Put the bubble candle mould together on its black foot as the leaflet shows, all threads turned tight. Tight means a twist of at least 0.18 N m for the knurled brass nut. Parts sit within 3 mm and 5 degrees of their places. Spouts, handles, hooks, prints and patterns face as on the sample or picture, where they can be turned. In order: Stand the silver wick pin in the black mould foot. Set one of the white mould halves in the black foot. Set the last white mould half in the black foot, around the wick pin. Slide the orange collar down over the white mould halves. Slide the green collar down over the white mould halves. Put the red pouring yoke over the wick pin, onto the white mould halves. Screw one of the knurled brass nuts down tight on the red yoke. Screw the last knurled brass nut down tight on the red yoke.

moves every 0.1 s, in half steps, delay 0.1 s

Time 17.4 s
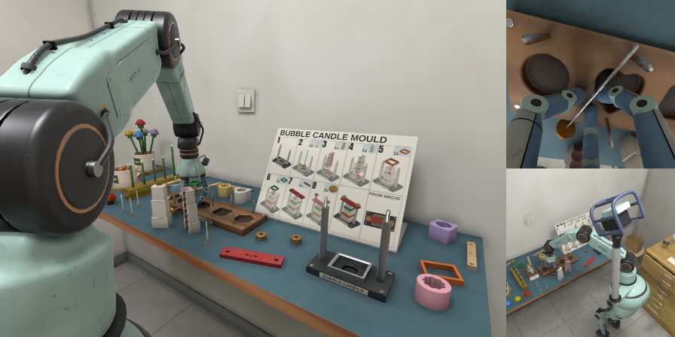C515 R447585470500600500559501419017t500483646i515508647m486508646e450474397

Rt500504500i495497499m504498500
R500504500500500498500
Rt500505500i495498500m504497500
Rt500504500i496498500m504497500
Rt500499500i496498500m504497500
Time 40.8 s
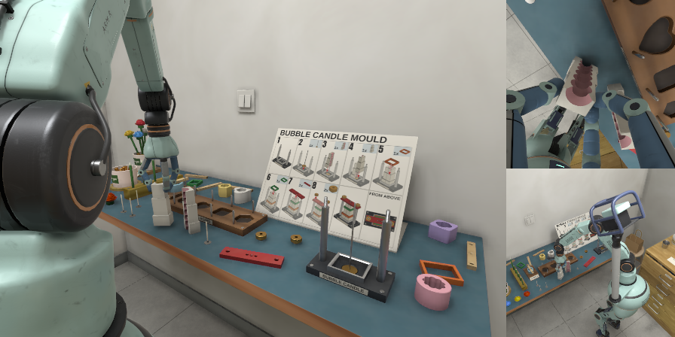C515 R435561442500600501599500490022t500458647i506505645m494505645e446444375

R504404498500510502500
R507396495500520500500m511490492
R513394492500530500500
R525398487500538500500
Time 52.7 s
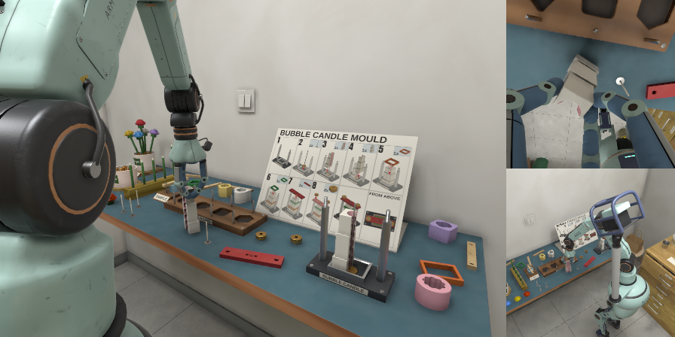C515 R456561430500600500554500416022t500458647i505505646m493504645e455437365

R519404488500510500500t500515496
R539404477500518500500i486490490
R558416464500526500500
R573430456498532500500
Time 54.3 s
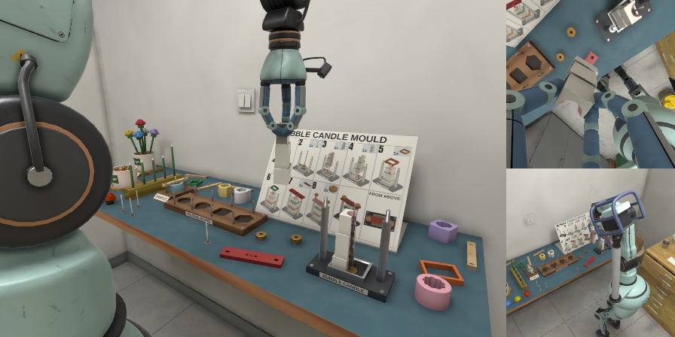C515 R517517392499600501475501403022t500458647i505505646m494505645e461423333

R598502443500534500500
R596510444500532498500
R590514446498530498500
R569514459498524498500
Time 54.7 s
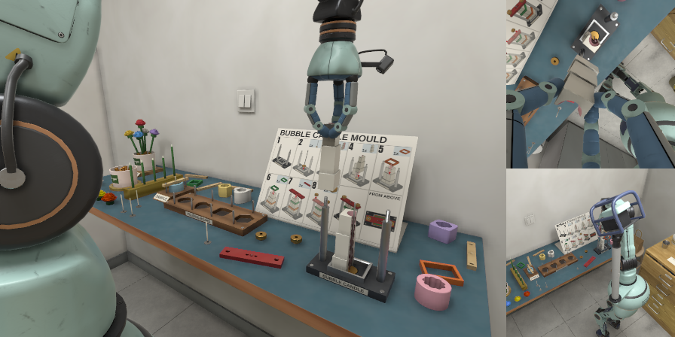C515 R540517378499600501449500414022t500458647i505505646m494505645e471426335

R549512472500518498500
R525506487m514492491
hold
R500500500
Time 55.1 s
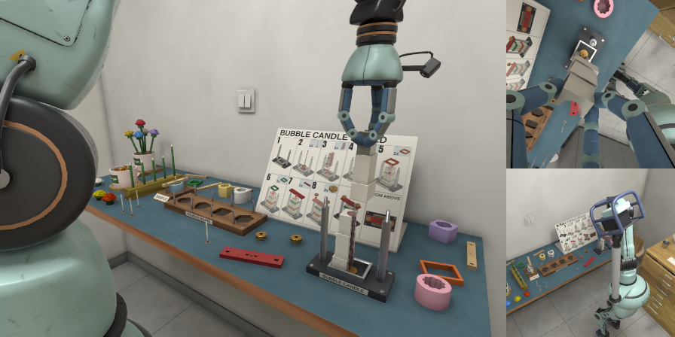C515 R549519373499600501440500420022t500458647i505505646m494505645e476428336

hold
R500504500500500498500
R502518500499500494500
R502538500501498490500
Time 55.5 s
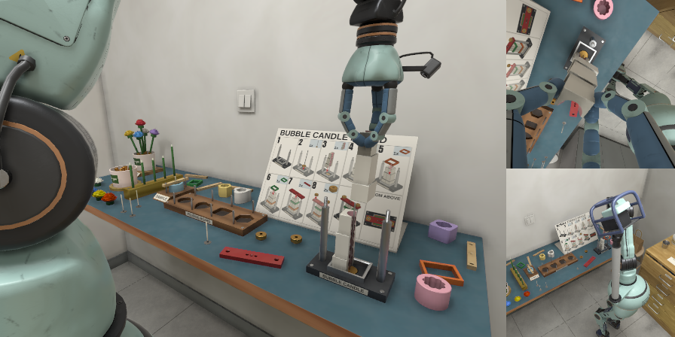C515 R549520373500600501440501420022t500458646i506505646m494505645e475428336

R502564500501498492500
R502582500
R502590500
R500590500
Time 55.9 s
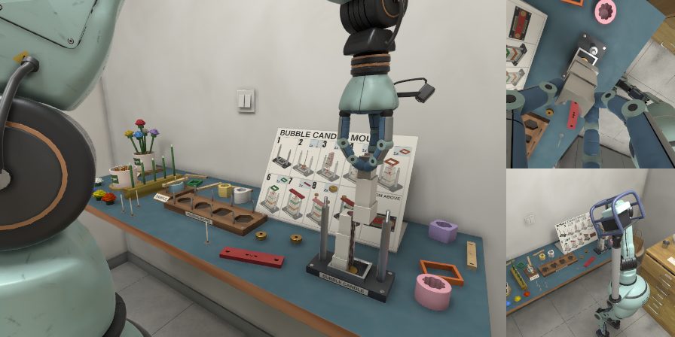C515 R550535373505600501441503420022t500458646i506505646m494505645e480430339

R498578500
R496562501
R498548500
R498538500
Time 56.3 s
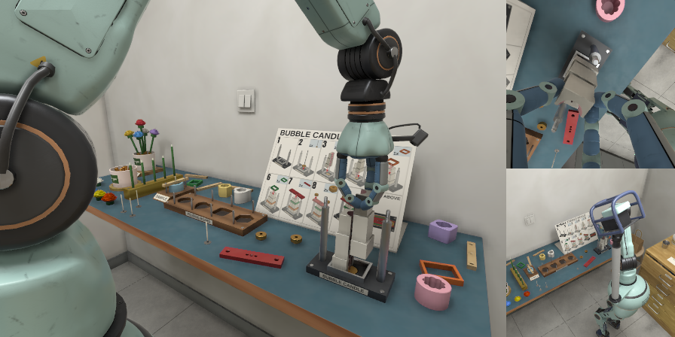C515 R549551373505600501441503420022t500458646i506505646m494505645e486434343

R498522500
hold
hold
hold
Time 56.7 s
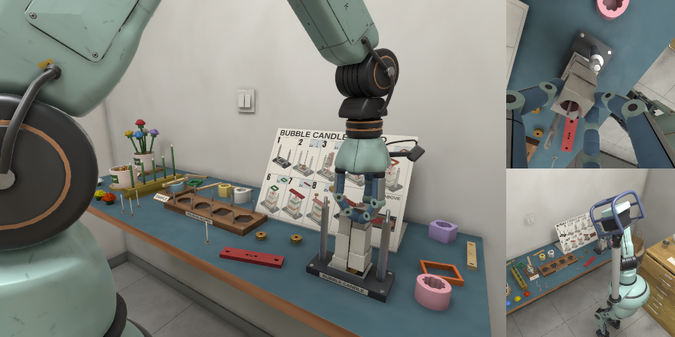C515 R549555373505600501441504420022t500458646i506505646m494505645e487435343

hold
R499504504
R497512504502500500500
R499516504
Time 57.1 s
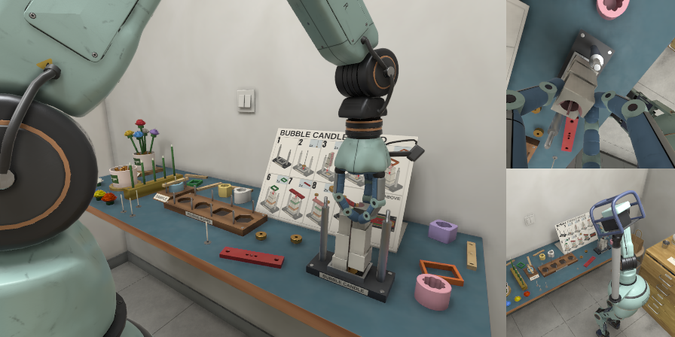C515 R549556374505600501441504420022t500458646i506505646m494505645e488436344

R500516500
R500516500
R500514500
R500508500
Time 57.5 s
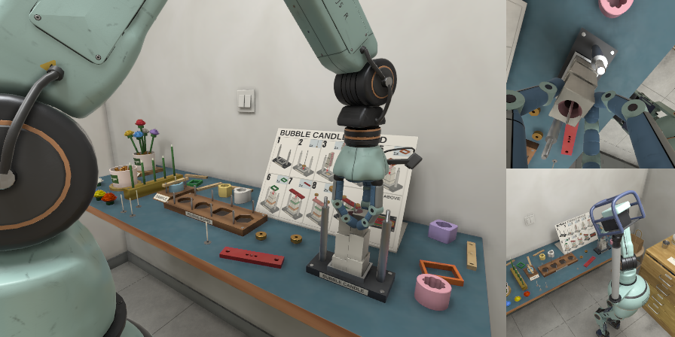C515 R549559374505600502441504420022t500458646i506505646m494505645e489437345

hold
hold
Ri487491491m513491491
Rt500490500i504502500m496501500
Rt500486501
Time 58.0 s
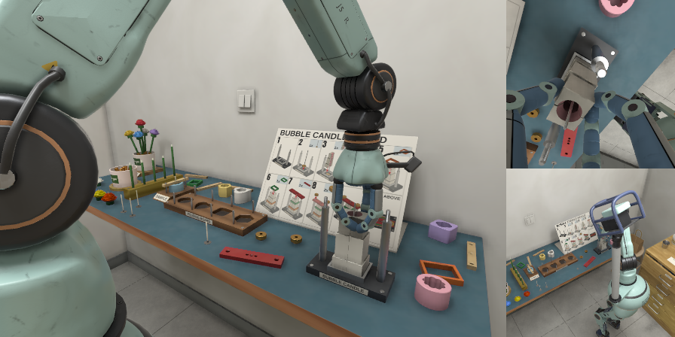C515 R549560374505600501441504420022t500458646i506505646m494505645e490437345

R500500500t500486500m496501500
Rt500491500i504502500m495502501
Rt500499500i504502500m495502501
Rt500503500m495503501
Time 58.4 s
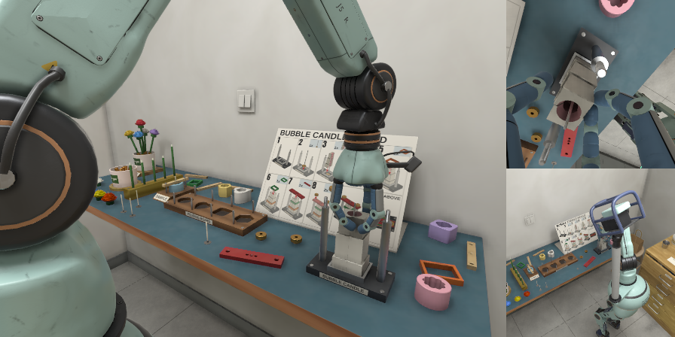C515 R549560374505600502441504420040t500443647i511508646m488507645e490437345

Rt500504500i504502500m495503501
Ri505502501m495503501
Rt500502500i505502501
hold
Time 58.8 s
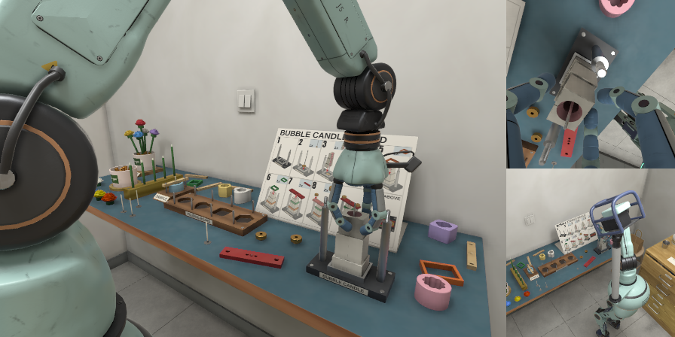C515 R549560374505600502441504420045t500447647i516510646m483510647e490437345

Rm499500500
hold
Ri501500500
R500496500t500510500i516509500m485509500
R500478500t500498500i530517500m471517500
R500458500t500487500i534519500m467519500
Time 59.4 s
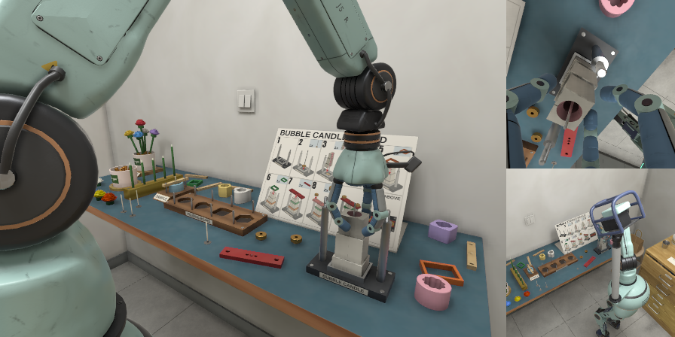C515 R549560374505600502441504420055t500452647i525515647m475515647e489436344

R506446501
R516442502500498502500m488507499
R545438504498496502500
R571438507498492502500
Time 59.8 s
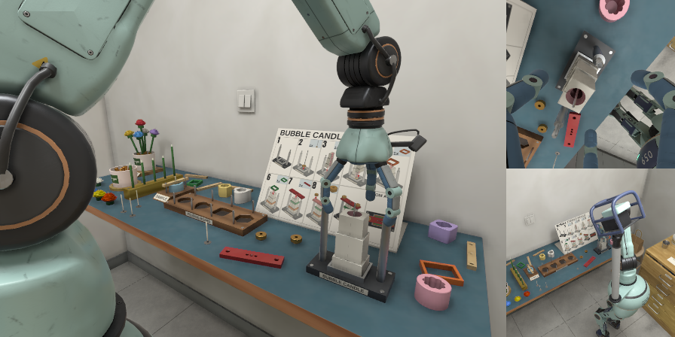C515 R551548374505600502442504419108t500437647i554531647m447531647e486434342

R588446511498490502500
R594456510500488502500
R598484510500488500500
R594518510500488500500
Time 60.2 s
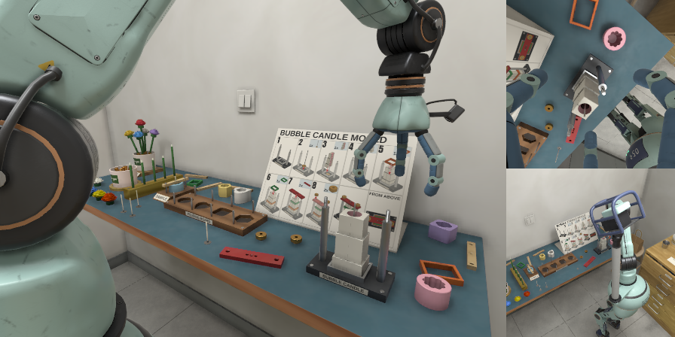C515 R568537376503600501447503415109t500437647i554531647m446531647e494438343

R580556510500488500500
R566582508500488500500
R551594504500488500500
R545600502500486500500
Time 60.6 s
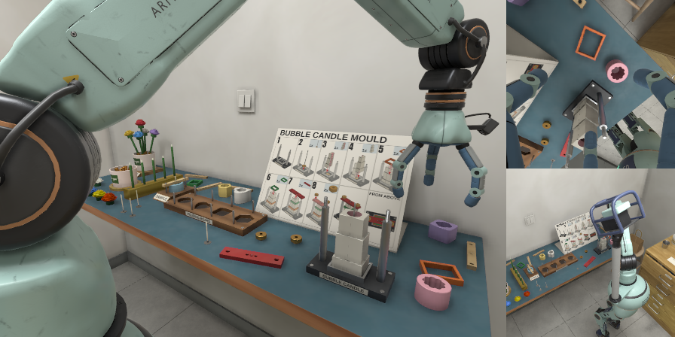C515 R587550378502600501456502410109t500437647i554531647m446531647e512456347

R539600503500488500500
R533596504500488500500
R525576503500490500500
R516554502
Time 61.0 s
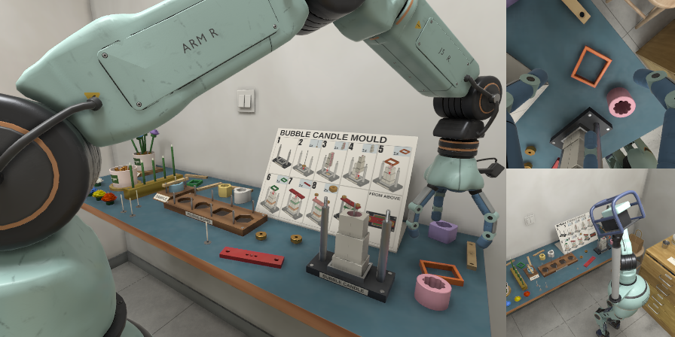C515 R595570378500600501465501406109t500437647i554531647m446531647e522471350

R508526501500498498500
hold
R498500500
hold
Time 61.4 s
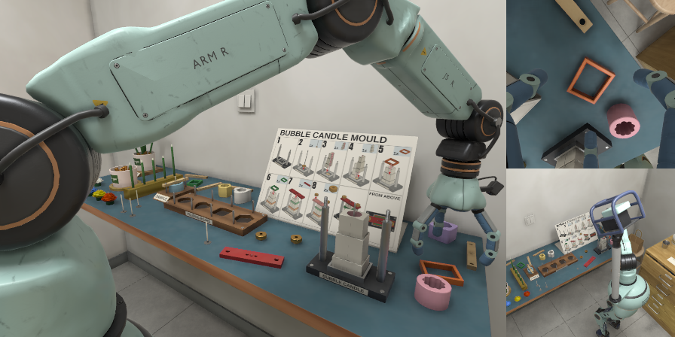C515 R596575379501600500466501406109t500437647i554531647m446531647e523474350

R500504500t500506500i497498500m504498500
R500522500
R498542500i497498500m504497500
R498554500i496498500m504497500
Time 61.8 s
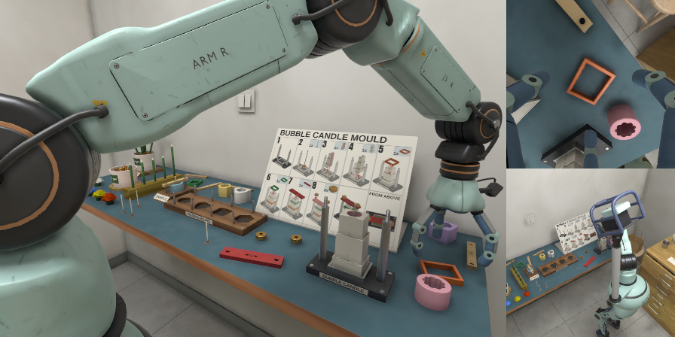C515 R596579379501600500466501406102t500442647i552530647m449530647e524476350

R498552500m504497500
R500542500t500501500i496498500m504498500
R500528500t500503500i496498500m504498500
R500514500i496498500m504498500
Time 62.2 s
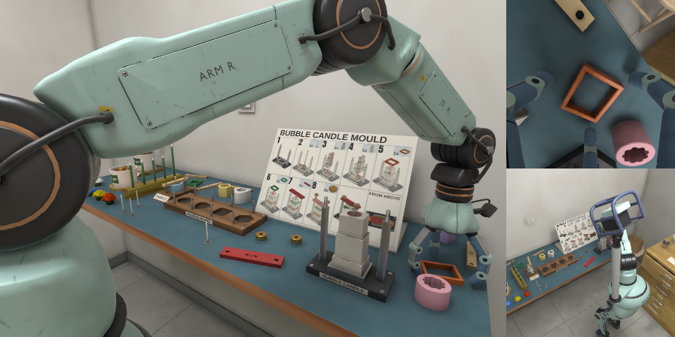C515 R596588379501600500466501406095t500443647i549528647m453527647e526480351

R500504500t500503500i496498500m504498500
Rt500503500i496498500m504498500
Rt500503500i496498500
Rt500503500i496498500m504498500
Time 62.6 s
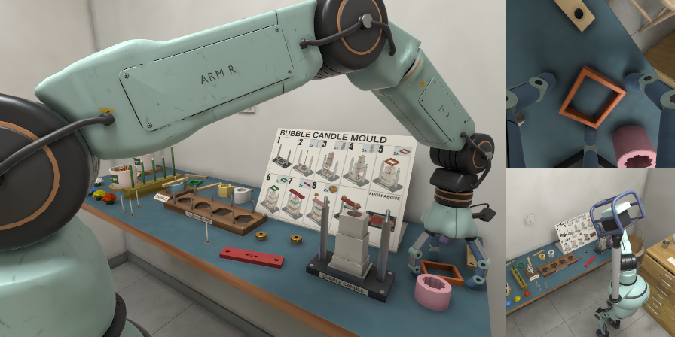C515 R596590379501600500466501406089t500447647i545526647m455526646e526482351

Rt500504500i496498500m505498500
Rt500504500i496497500m505497500
Rt500505500i496497500m501500500
Rt500505500i496497500m499500500
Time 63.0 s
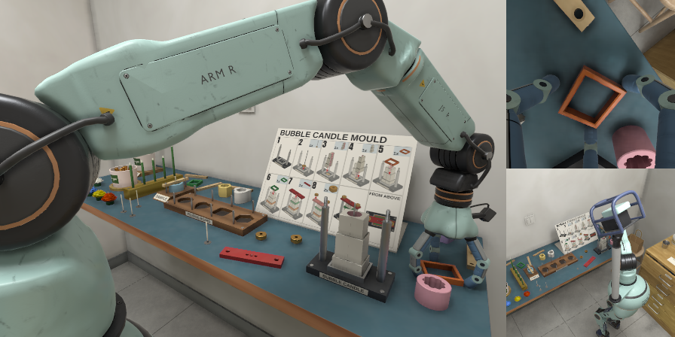C515 R596590379501600500466500406080t500453647i542524647m458524646e526482351

Rt500505500i496498500
Rt500505500i496498500
Rt500506500i496497500
Rt500506500i496497500
